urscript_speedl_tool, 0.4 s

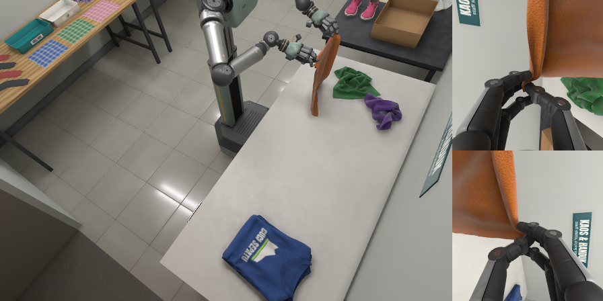R 285 1043 1136, 85 38 -37, 30 -92 -26, 0, tips 0 3 141, 23 -8 143, 0 13 150, -23 -9 141. L 422 1052 1334, 61 37 -70, -27 93 26, 1, tips 0 4 143, 23 -2 144, 0 -15 149, -23 8 141. Base. Camera 2266, -12 84 53, 99 14 0

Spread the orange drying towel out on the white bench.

speedl(in_tool([-0.050, 0.133, 0.008, -0.16, -0.26, -0.02]), a=5) # right
rq_move(255) # right
set_thumb([0.000, 0.000, 0.000]) # right
set_index([0.000, 0.000, 0.000]) # right
set_middle([0.000, 0.000, 0.000]) # right
set_ring([0.000, 0.000, 0.000]) # right
speedl(in_tool([0.044, -0.129, 0.018, 0.00, -0.18, -0.05]), a=5) # left
rq_move(255) # left
set_thumb([0.000, 0.000, 0.000]) # left
set_index([0.000, 0.000, 0.000]) # left
set_middle([0.000, 0.000, 0.000]) # left
set_ring([0.000, 0.000, 0.000]) # left
set_base([0.000, 0.000, 0.000])
